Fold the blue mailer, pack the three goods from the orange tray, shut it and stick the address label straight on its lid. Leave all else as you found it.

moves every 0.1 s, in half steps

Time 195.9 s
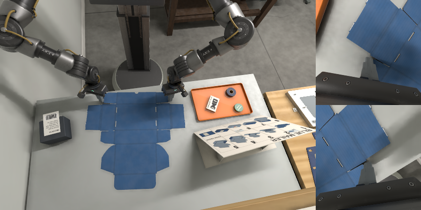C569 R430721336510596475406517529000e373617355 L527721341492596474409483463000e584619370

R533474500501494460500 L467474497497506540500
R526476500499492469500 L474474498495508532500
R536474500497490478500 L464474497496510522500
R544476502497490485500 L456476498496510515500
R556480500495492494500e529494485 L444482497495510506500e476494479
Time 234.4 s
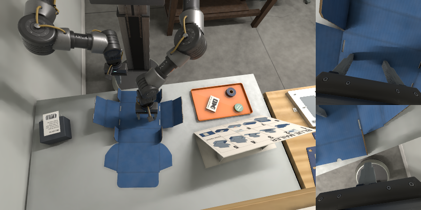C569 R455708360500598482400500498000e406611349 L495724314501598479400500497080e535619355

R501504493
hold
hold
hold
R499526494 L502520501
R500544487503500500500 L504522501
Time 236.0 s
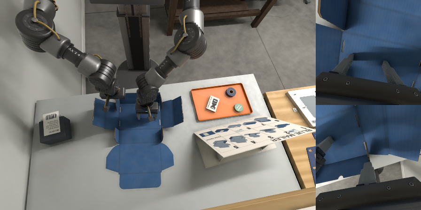C569 R455704331499599515400500498000e410607348 L495724313501598478400500497080e535619355

R500542452
R499534484
R498510532494500501500
R498488572487500500500
R500470578480498500500
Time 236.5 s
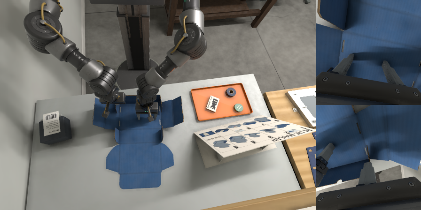C569 R455704330499599514400499499000e410608348 L495724313501598478400500497080e535619355

R504458551474498498500
R507452491471500498500
R508462431470500499500
R507484384470500499500
R506500362470500499500
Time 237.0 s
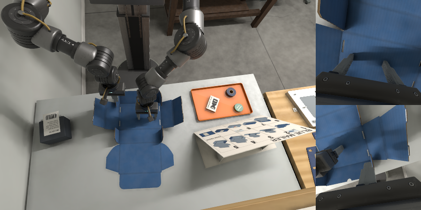C569 R456695325500599489400500498000e404601348 L495724313501598478400500497080e535619355

R502510357470500499500
R502512354470500499500
R502516357470500499500
R502522360470500499500
R502530387477500500500
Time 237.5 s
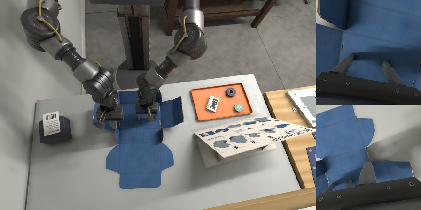C569 R457698290501594465400500498000e414606349 L495724313501598479400500497080e535619355

R500532424487500500500
R500532454
R500532464
R499534466
R496540466e571556530
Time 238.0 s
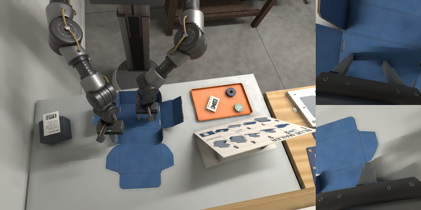C569 R457705277501592460400500498000e426617353 L495724313501598479400500497080e535619355

R499532469e582566544
R504514478e560548534
R509502489e525522517
Re505504504
hold
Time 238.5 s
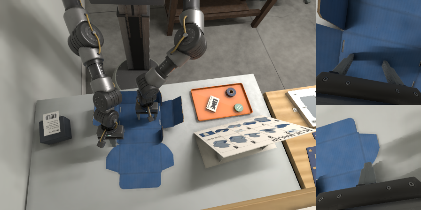C569 R457708274501592460400500498000e438626359 L495724313501598479400500497080e535619355

hold
hold
R501504496500500500500
R501510496500500497500
R504530498501496486500e481516498
R504548505503494477500e447514487
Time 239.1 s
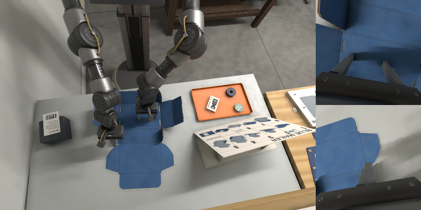C569 R457710274504591460400503497000e437627359 L495724313501598479400500497080e535619355

R498528519504496485500
R501488531504498498500
R504462544505496509500
R502460552509498515500
R500468558509498515500
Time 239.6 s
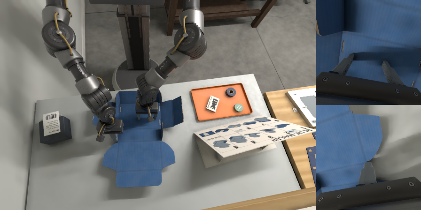C569 R457708281507592462400505495000e418618351 L495724313501598479400500497080e535619355

R498480564509500512500
R496496570
R494508569
R496520568504500501500
R497528563502500501500
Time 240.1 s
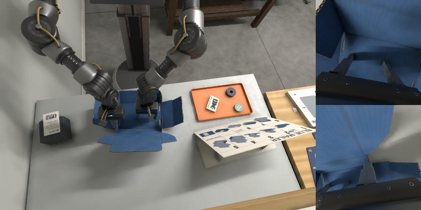C569 R457704297502593463400500495000e407613349 L495724314500598479400500498080e535619355

R497528546
R496526525
R497522510504500501500
R498524506
hold
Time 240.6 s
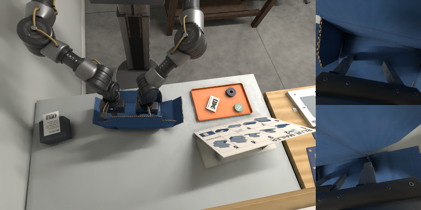C569 R456706304502593463400500495000e404614349 L495724314500598478400500498080e535619355

hold
hold
L504496501505474504471
L503468502508450506460
R500518497 L505442504508436506460
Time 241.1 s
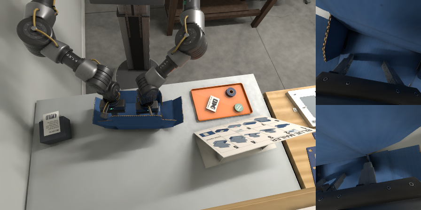C569 R457706305502593464400500495000e404614349 L496722314502598481402498482079e536618355

R498518499 L504432511508434506460
R497518500 L508438522507434508460
L511446531507434508460e530472498
L513450538508436506473
L515452542509434507479
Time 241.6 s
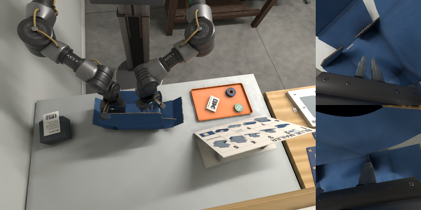C569 R457707305502593464400500495000e404614349 L498706321505599488427495432007e542611354

L518460545509434507500e537472501
L527466541508436506500e537462501
L539476541508436506500e549462505
L548486540509434507500e558480510
Re500514503 L555496537509434507500e564484512
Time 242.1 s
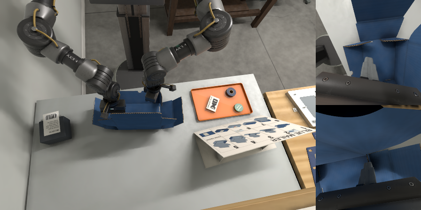C569 R457707305502593464400500494000e404614349 L505698332503600496475497403000e554604355

L551504532508438506500e559494515
L535520520505460504500e543510513
L516530505e519520508
L506530482e497518500
L501520460500500500514e485508496
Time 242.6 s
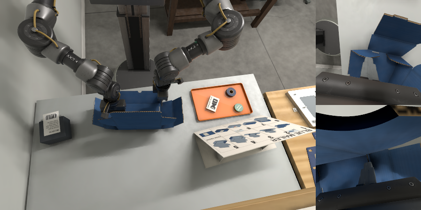C569 R457707305502593464400500494000e404615349 L513702335500600500505500400000e562606358

L500520452500500500507
L499524449502500501514
L499530449
L498530450
L499528462
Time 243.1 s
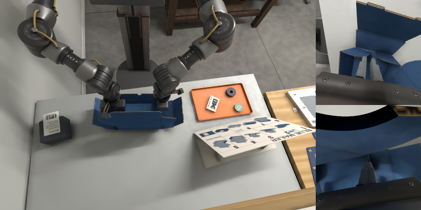C569 R457707305502593464400500494000e404616349 L513705323500600500505500400014e556608356

L498528473
L499524482
L500524487500502500500
L505524491
L508524496
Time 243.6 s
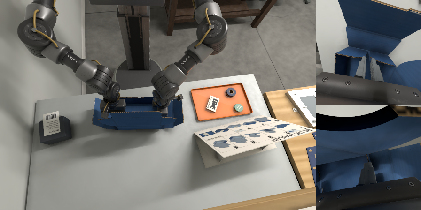C569 R457707305502593464400500494000e404616349 L513708318500600500505500400013e552610355

L507522501
hold
hold
R492474497497500498500
R484436495493502492500
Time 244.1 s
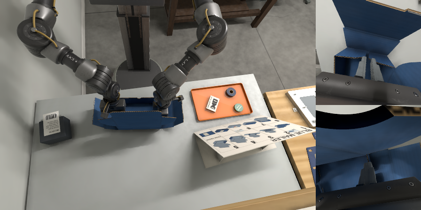C569 R456703305504593463400502494000e399612349 L514709318500600499505499400013e552611355

R456424494490502490500
R430448499490502490500
R407474499490500490500
R397490499490500490500e373492530
R393498498490500490500e378496540
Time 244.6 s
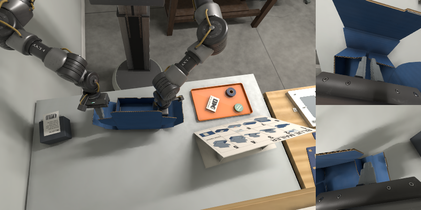C569 R439693304511589455401510495000e377608352 L514709318500600499504499400013e552611355

R399504500490500490500
R425526502494500488500
R458548505497500488500
R491564511501500488500
R514564518501500488514
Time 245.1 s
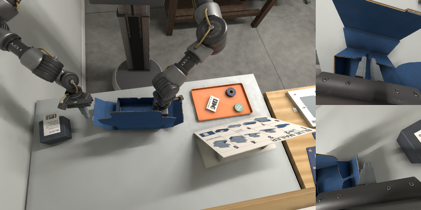C569 R423701306519585451402519494000e358614361 L514709318500600499505499400013e552610355

R538536517500500490509
R551504506499500494517
R548474487501500496500
R538464471501500496534
R541464476501500493500e526478482
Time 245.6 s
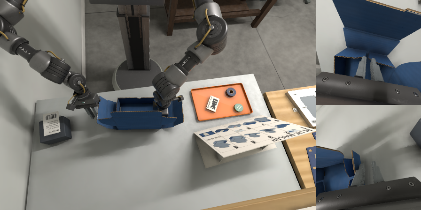C569 R433701305524584451403525495028e362617359 L514709318500600499505499400013e552610355

R557472489500500490532
R570484498501500488500
R573498501501500488523
R567518502500500490500
R562534502501500496495
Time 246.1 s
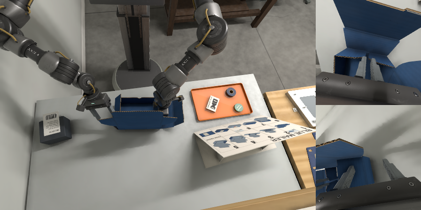C569 R450699305532582452406534495078e373620355 L514709318500600499505499400013e552610355

R557536501500500503500
R554530502499500507483
R540526501500500510500
R523528500500498513494
R513530500499498514500 L502516504
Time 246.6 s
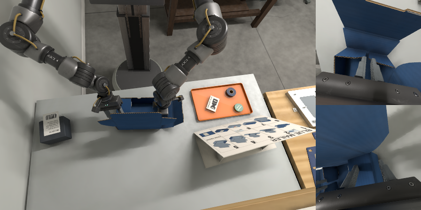C569 R459705305527583451404528495055e384623353 L514709318500600499505499400013e552610355

R506532499501500516496
R503532500501500516500
R501530498501500516494
R500528497499500514500
R498526499499500514494
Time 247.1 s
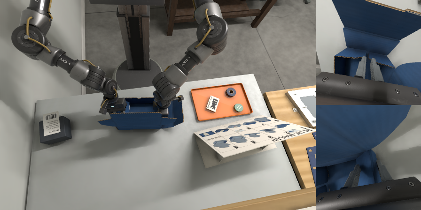C569 R460712305517585451402517494045e393625352 L514709318500600499505499400013e552610355

R497524498499500514500
R498522499499500514494
R497518498499500514500
R498518499500500513492
R497522500501500511500
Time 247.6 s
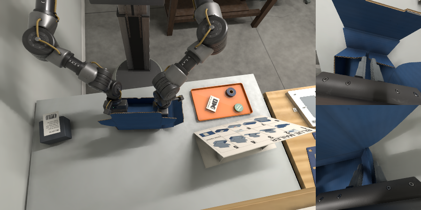C569 R459716305507586450400505494027e400627352 L514709318500600499505499400013e552610355

R499522502503500510490e527504501
R493518502501500506490e513502500
R492512501502500501490
R492508501503500500490
R490504500503500500490
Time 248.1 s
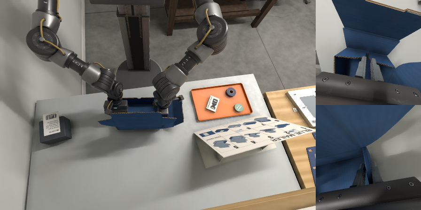C569 R457718305503586449400500495015e402626352 L514709318500600499505499400014e552610355

R494500501502498501492
R496496499502498501493
R497496500502500501494
R498498499502500501495
R498500499502500501495
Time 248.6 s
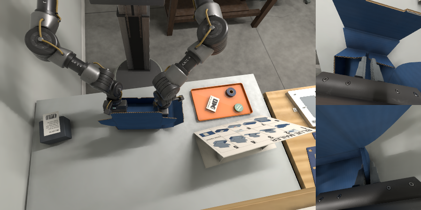C569 R457717305503587450400500495009e401626352 L514709318500600499505499400013e552610355

hold
hold
hold
hold
hold
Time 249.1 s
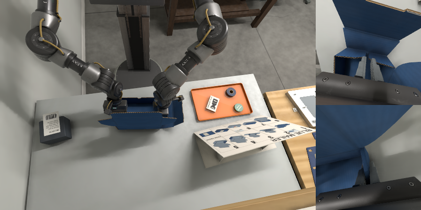C569 R457717305502587450400499495008e402626352 L514709318500600499505499400013e552610355

R500506500501498498507 L503486502492528494503
R500514500 L508454499484554488497
R500518500 L511428493477570484500
R499526502 L516426492477572484497
R499532502500500500507 L531448489477572484497e537440508
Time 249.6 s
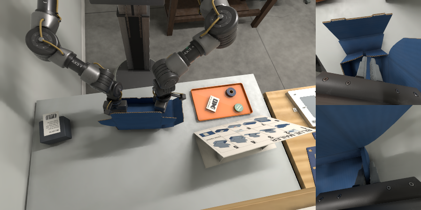C569 R457718305503586449400500494009e402627352 L516697317506598484463487408011e557599356

R499536502 L548472484478572483500
R500538500 L565490482477570484500
R500540500 L573496481477570484497
R498538499497500500500 L576498480477570484500
R500536497 L576502480477572484497e606512552
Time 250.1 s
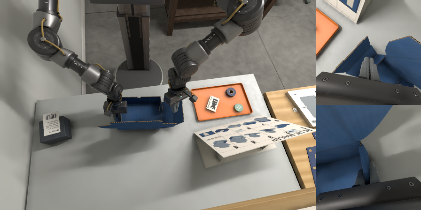C569 R457720306503588452400500495009e403628353 L531693314502592461415481451002e575592362

L574502479478572486500e617528568
L569500480478566486500e608532569
L545500484485544491500e569520548
hold
L501504493
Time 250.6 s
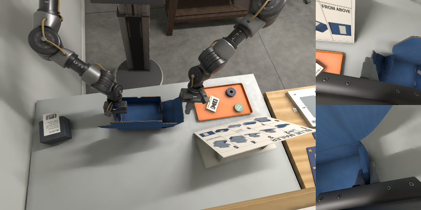C569 R457720306502588453400500495009e403628353 L545692312491586449401486495000e594597375

hold
hold
hold
hold
L499506492
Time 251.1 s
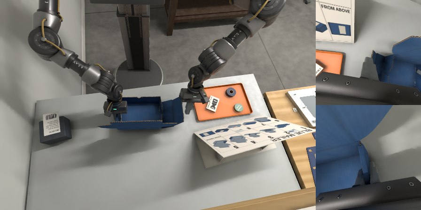C569 R457720306502588453400500495009e403628353 L545692312491585449401486494000e595597375

hold
hold
hold
hold
R501534496
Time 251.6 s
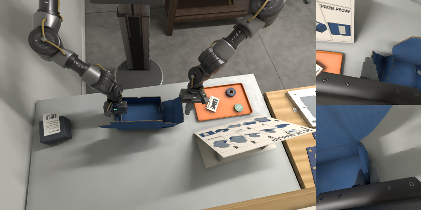C569 R457720306502588453400500495009e403628353 L545692312491586449401486494000e594598375

R501536496
hold
L501506493
hold
R499536494
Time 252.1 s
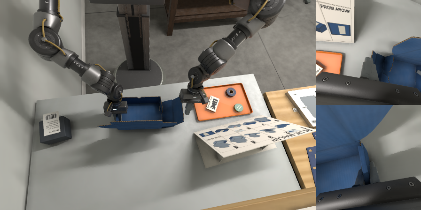C569 R457721306502589454400500495009e403628353 L545692312491586449401486494000e594598375

hold
hold
R502524494490498500514
R505510496490498500511
R508498496
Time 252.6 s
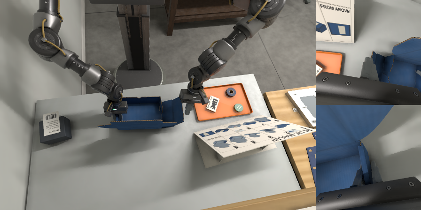C569 R457721306502589454400500495023e403628353 L545693311491586449401486494000e594598375

R508488496490500500477
R502486497
R495488496
R494492498
R496494499
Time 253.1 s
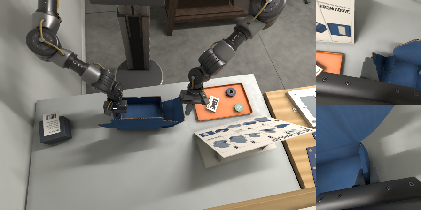C569 R457718305502587451400499494009e402626352 L545693311491586449401486494000e595598375

R500496500498500499500
hold
R502498501
hold
hold
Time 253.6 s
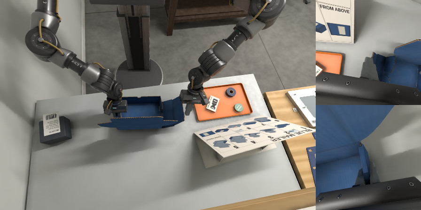C569 R457717305502587450400499494009e402626352 L545693311491586449401486494000e594598375

hold
hold
hold
R500500503
R499500504
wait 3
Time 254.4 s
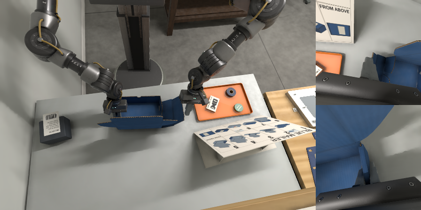C569 R457717306502587450400499494009e401626352 L545693311491586449401486494000e594598375

R502506501500500497507
R502512501
R500518500
R500518500
R499522502
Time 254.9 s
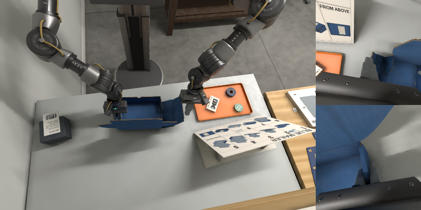C569 R457720306503588452400500495009e402627352 L545693311491586449401486494000e594598375

R499526502497500500507
R499528502
R499534502
hold
hold
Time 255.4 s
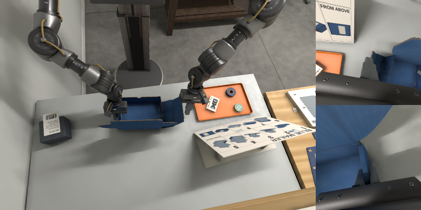C569 R457720306503588453400500495009e402628353 L545693311491586449401486494000e594598375

hold
R500532500
R500534500
hold
R500534500
hold
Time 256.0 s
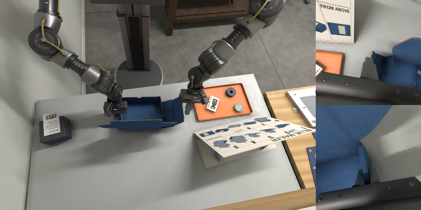C569 R457721306503589454400500495009e403628353 L545693311491586449401486494000e594598375

hold
R503522500490500500514
R504510501490500500511
R507496501
R508486499490500500481
R501484498
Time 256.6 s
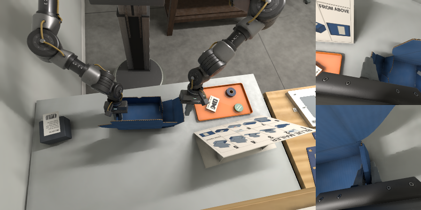C569 R458720306503588453400500494009e402628352 L545693311491586449401486494000e594598375

R494488498
R493492499
R496494499
R498494499
hold
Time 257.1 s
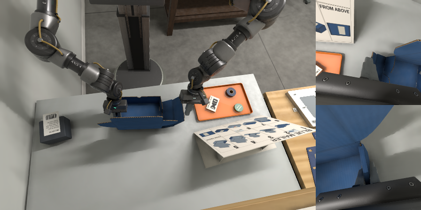C569 R457717306502587450400500495009e401627352 L545693311491586449401486494000e594598375

hold
hold
hold
R499508502500500500507
R499514502
R500518503
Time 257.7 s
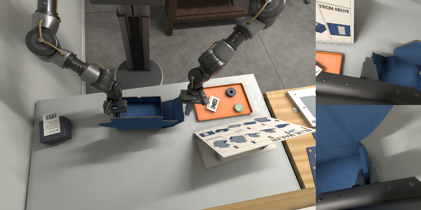C569 R457719306502587451400500495009e401627352 L545693311491586449401486494000e594598375

R500518500
R500522500497500500507
R499526502
R499528502
R499534502
